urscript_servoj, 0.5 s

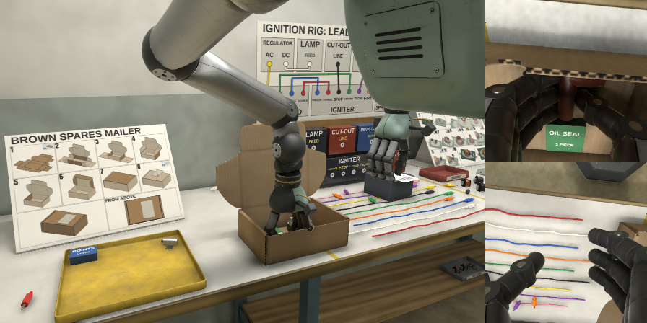R joints 100 51 -118 131 -71 -8 67, 374 -234 178, -1 0 -100, -18 98 0, 45, tips 0 -32 145, 23 31 147, 0 31 147, -23 31 147. L joints 74 15 -113 95 -63 -18 79, 420 35 21, 1 -2 -100, 1 100 -2, 13, tips 0 17 144, 23 -14 147, 0 -14 146, -23 -14 147. Torso joints 844. Base. Camera -224 429 416, 89 -38 -25, -40 -92 -1
servoj([1.7471, 0.8938, -2.0601, 2.2948, -1.2346, -0.1408, 1.1674]) # right
rq_move(163) # right
set_thumb([0.000, -0.032, 0.145]) # right
set_index([0.023, 0.031, 0.147]) # right
set_middle([0.000, 0.031, 0.147]) # right
set_ring([-0.023, 0.031, 0.147]) # right
servoj([1.2970, 0.2590, -1.9678, 1.6647, -1.1025, -0.3175, 1.3777]) # left
rq_move(228) # left
set_thumb([0.000, 0.017, 0.144]) # left
set_index([0.023, -0.014, 0.147]) # left
set_middle([0.000, -0.014, 0.146]) # left
set_ring([-0.023, -0.014, 0.147]) # left
set_torso([0.844])
set_base([0.000, 0.000, 0.0000])

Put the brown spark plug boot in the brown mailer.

set_index([0.023, 0.030, 0.147]) # right
servoj([1.2999, 0.2615, -1.9659, 1.6705, -1.1056, -0.3169, 1.3808]) # left
rq_move(224) # left
set_thumb([0.000, 0.018, 0.144]) # left
set_index([0.023, -0.015, 0.147]) # left
set_middle([0.000, -0.015, 0.146]) # left
set_ring([-0.023, -0.015, 0.147]) # left
set_base([0.000, 0.000, -0.0002])
